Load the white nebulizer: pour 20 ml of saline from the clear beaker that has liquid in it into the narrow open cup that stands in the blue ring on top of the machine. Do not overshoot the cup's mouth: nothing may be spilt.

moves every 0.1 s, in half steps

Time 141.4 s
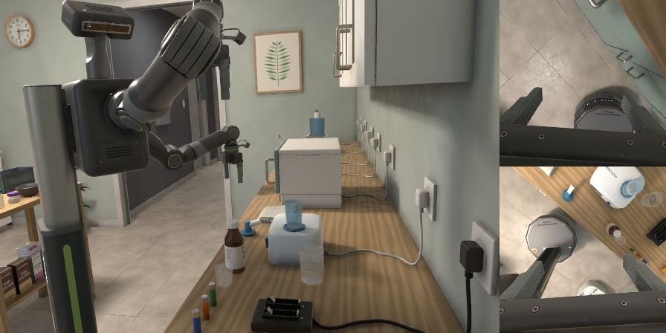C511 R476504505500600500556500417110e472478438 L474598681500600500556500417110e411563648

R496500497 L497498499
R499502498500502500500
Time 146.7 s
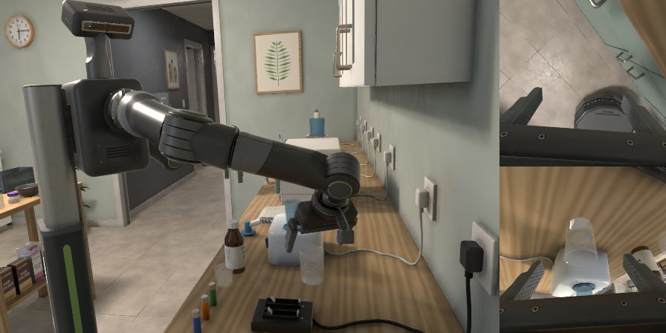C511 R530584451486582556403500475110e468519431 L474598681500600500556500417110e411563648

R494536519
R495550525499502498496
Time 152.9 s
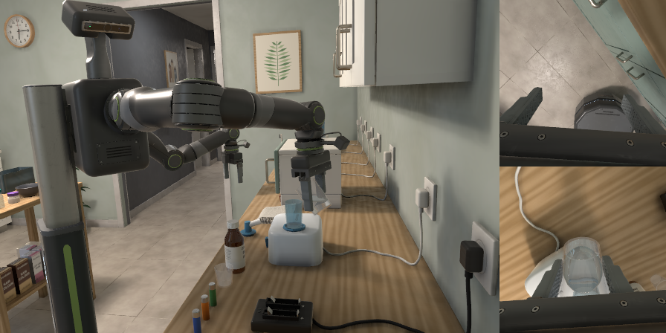C511 R536570476507600495438501421053e474504434 L474598681500600500556500417110e411563648

R495496498
hold
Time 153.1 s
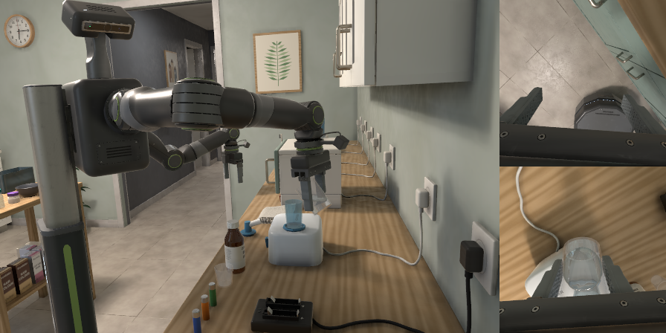C511 R536570476507600495438500421053e474504434 L474598681500600500556500417110e411563648

hold
hold
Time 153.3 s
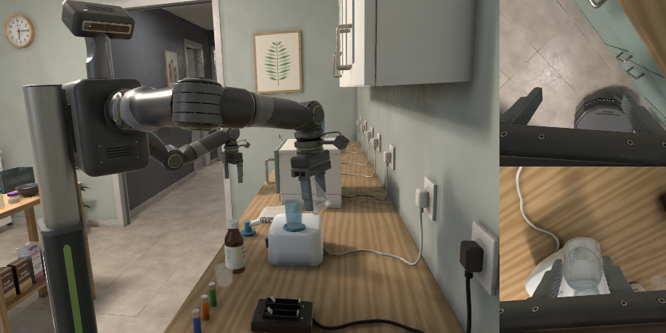C511 R536570476507600495439500421053e474504434 L474598681500600500556500417110e411563648

hold
R494496497
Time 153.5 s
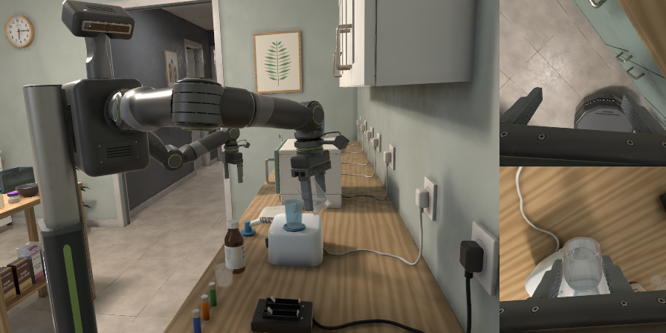C511 R536570476507600495438500421053e474504434 L474598681500600500556500417110e411563648

hold
R494496497
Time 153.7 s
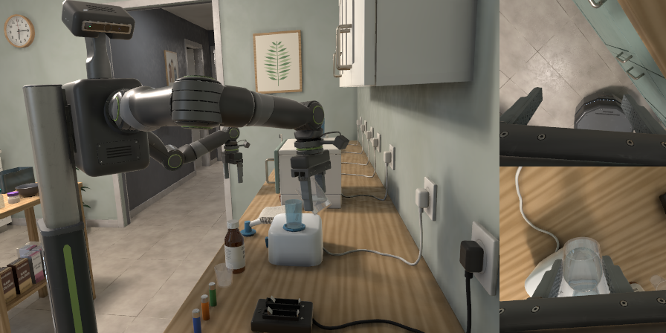C511 R535570475507600495438500421053e474503434 L474598681500600500556500417110e411563648

hold
hold
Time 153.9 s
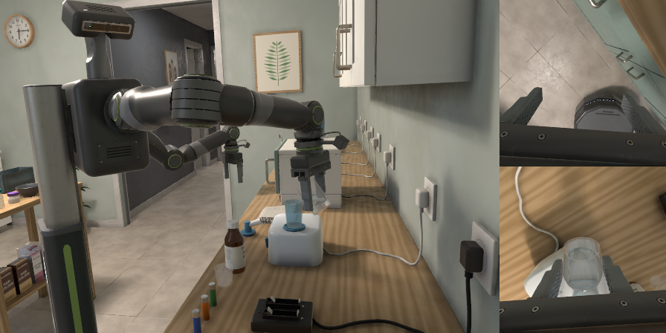C511 R535570475507600495438500421053e474503434 L474598681500600500556500417110e411563648

hold
hold
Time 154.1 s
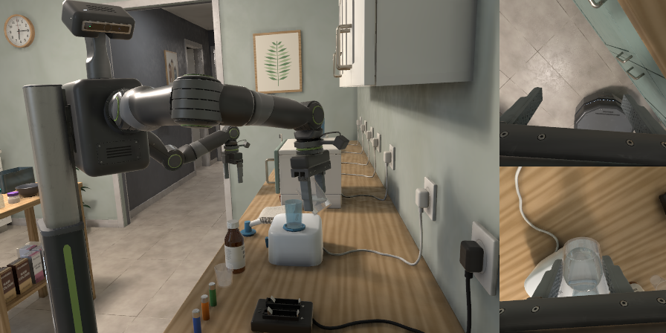C511 R535570475507600495438500421053e474503434 L474598681500600500556500417110e411563648

hold
hold
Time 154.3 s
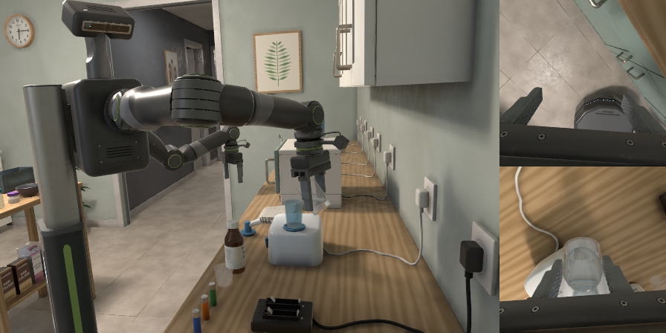C511 R535570475507600495438500421053e474503434 L474598681500600500556500417110e411563648

hold
hold
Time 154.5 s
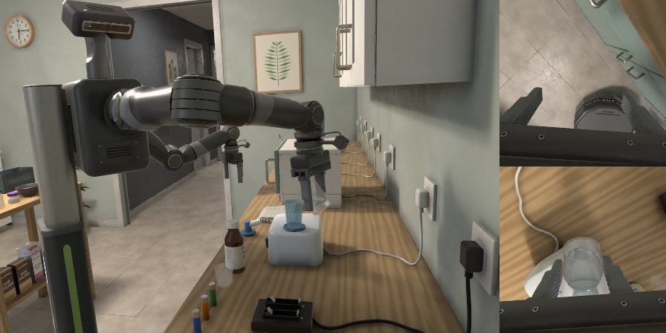C511 R535570475507600495438500421053e474503434 L474598681500600500556500417110e411563648

R495494498494500494500
R495494498492500489500
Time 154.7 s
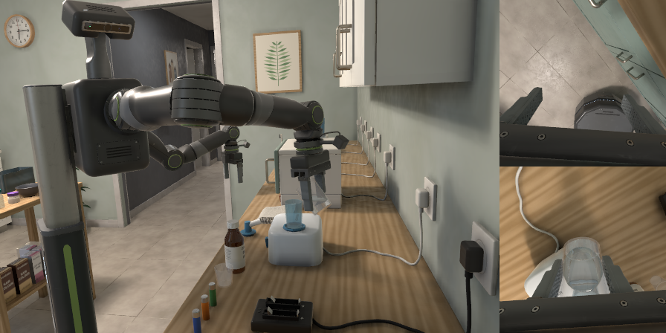C511 R536570475509599493438500421053e474502434 L474598681500600500556500417110e411563648

R494494501490500485500
R493492499486500483500
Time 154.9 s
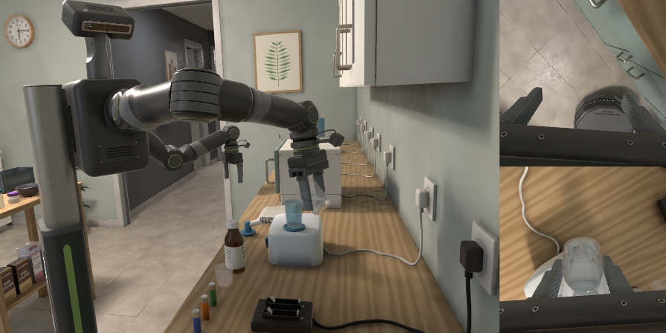C511 R535570475514598490438500421053e473499434 L474598681500600500556500417110e411563648

R495492498485500481500
R495494498486500483500
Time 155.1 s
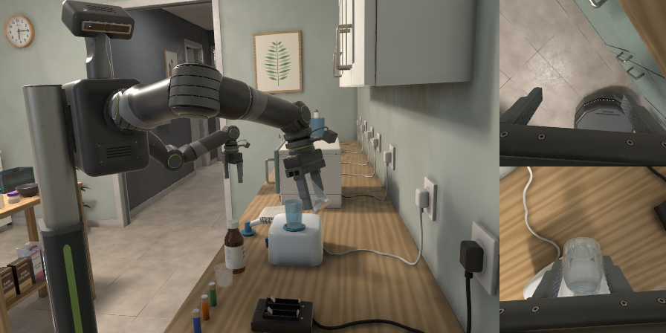C511 R535569475521596484438500421053e473498434 L474598681500600500556500417110e411563648

R495496498489500483500
R495496498490500485500
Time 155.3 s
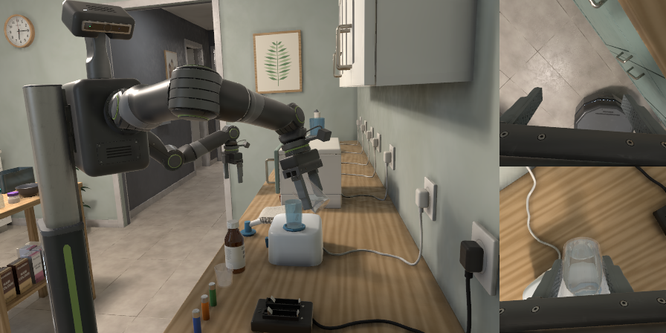C511 R535570476527594480438500421053e473499434 L474598681500600500556500417110e411563648

R494494497491500487500
R495492496492500489500
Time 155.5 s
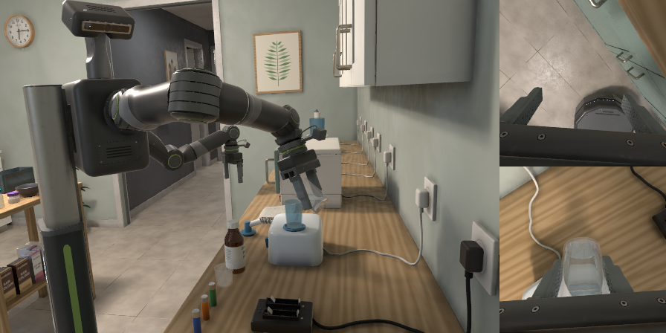C511 R535569475531592476438501421053e473500433 L474598681500600500556500417110e411563648

R496492497493500490500
R496494497493500490500
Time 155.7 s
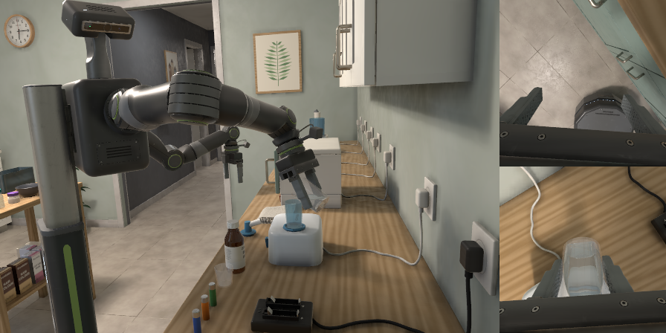C511 R535569475535590473438501421053e473502433 L474598681500600500556500417110e411563648

R498494496493500490500
R497494495493500490500
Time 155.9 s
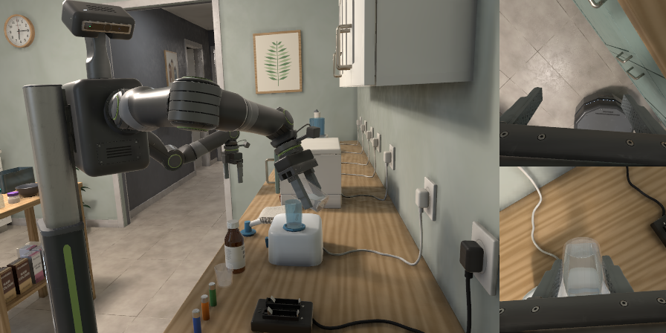C511 R536569475538588471438501421053e472505433 L474598681500600500556500417110e411563648

R495492496491500491500
R496492497493500490500
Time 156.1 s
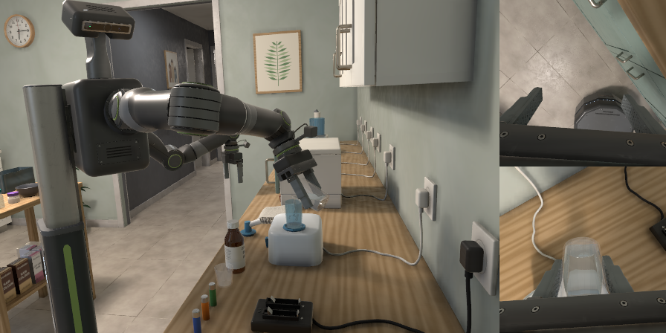C511 R536568475541586468438500421053e472508433 L474598681500600500556500417110e411563648

R497494499495500491500
R496496497495500496500
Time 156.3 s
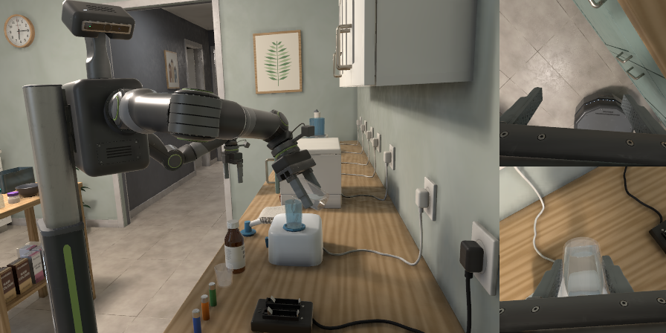C511 R536568475544584467438501421053e472510433 L474598681500600500556500417110e411563648

hold
hold
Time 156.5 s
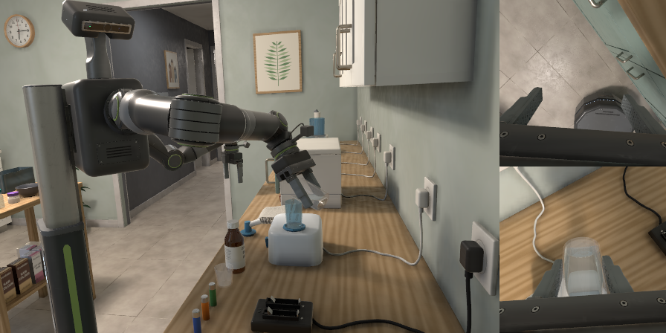C511 R536568475544583466438500421053e472511433 L474598681500600500556500417110e411563648

hold
hold
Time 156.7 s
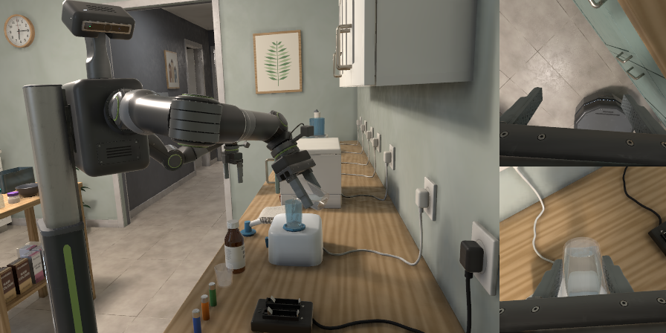C511 R536568475544583465438500421053e472511433 L474598681500600500556500417110e411563648

hold
hold
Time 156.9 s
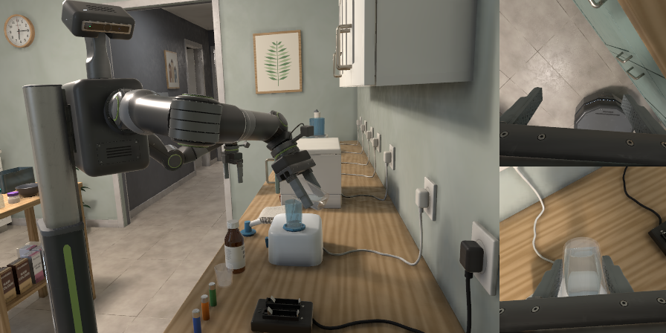C511 R536568475544583465438500421053e472511433 L474598681500600500556500417110e411563648

hold
hold
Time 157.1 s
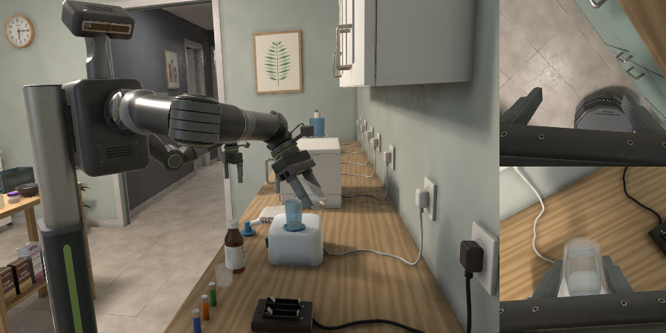C511 R536568475544583465438500421053e472511433 L474598681500600500556500417110e411563648

hold
hold
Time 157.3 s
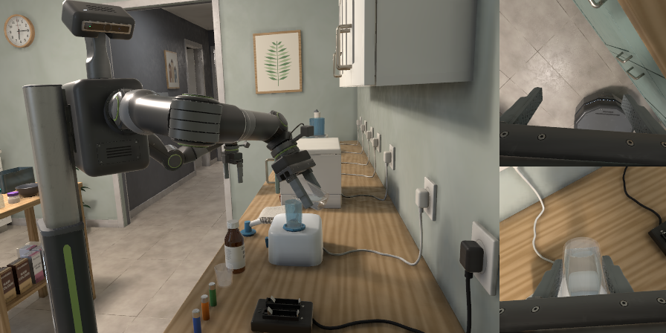C511 R536568475544583465438500421053e472511433 L474598681500600500556500417110e411563648

hold
hold
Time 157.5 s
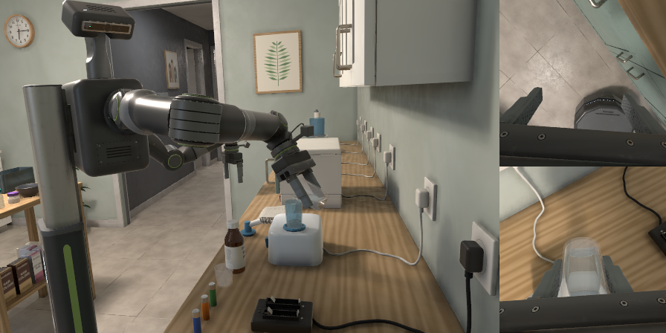C511 R536568475544583465438500421053e472511433 L474598681500600500556500417110e411563648

hold
hold
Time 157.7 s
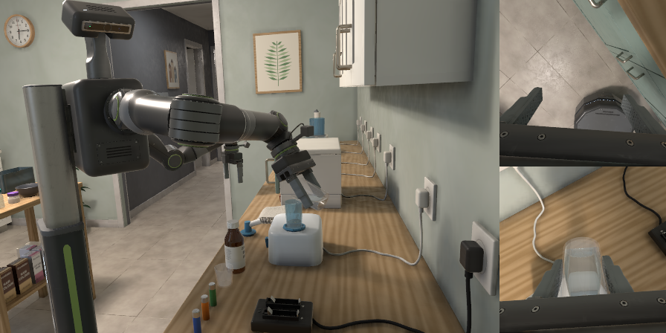C511 R536568475544583465438500421053e472511433 L474598681500600500556500417110e411563648

hold
hold
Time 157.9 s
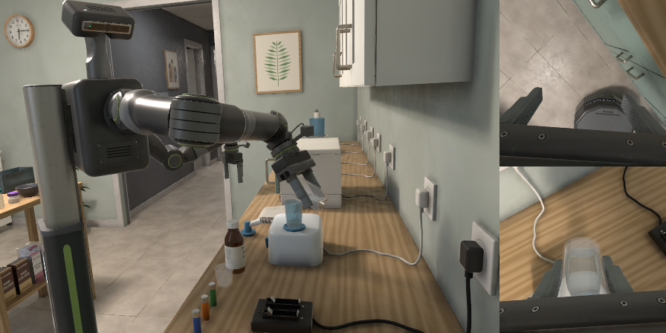C511 R536568475544583465438500421053e472511433 L474598681500600500556500417110e411563648

hold
hold
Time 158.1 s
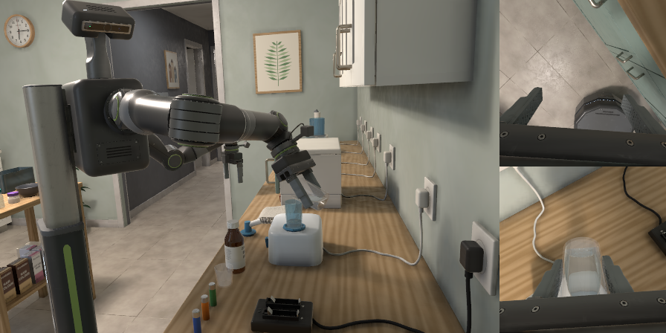C511 R536568475544583465438500421053e472511433 L474598681500600500556500417110e411563648

R495498498506500506500
R494500501511500512500
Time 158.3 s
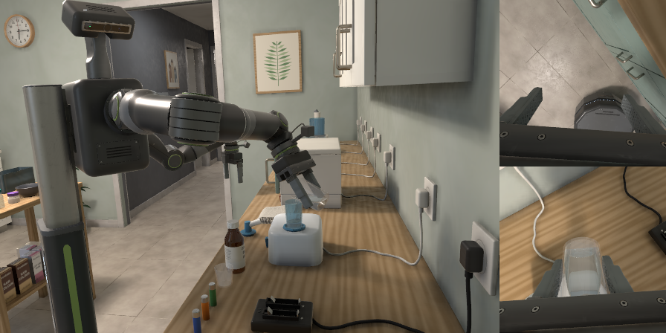C511 R536568475542584467438500421053e472509433 L474598681500600500556500417110e411563648

R492502502515500519500
R492504502519500524500
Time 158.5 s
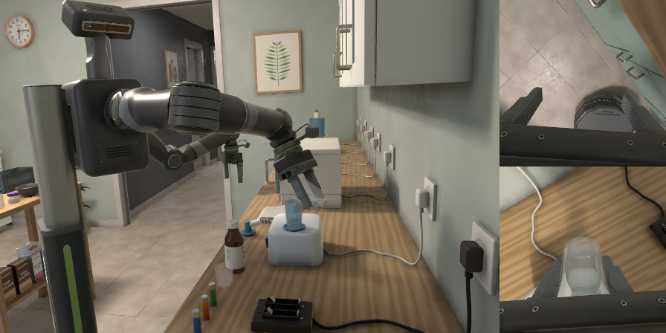C511 R535569475536589471438500421053e473505433 L474598681500600500556500417110e411563648

R493502499520500525500
R495498498520500525500
